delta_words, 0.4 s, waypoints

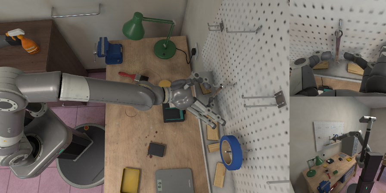R 232 721 270, 95 29 13, 15 -2 -99, 34, tips 0 -30 157, 30 125 157, 0 27 160, -30 122 159. Camera 1281, -3 94 34, 100 4 0

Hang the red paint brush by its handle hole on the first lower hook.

R left 14 up 3 near 1 tipleft 3 open 4t500498500i500499501m500502500r500504496
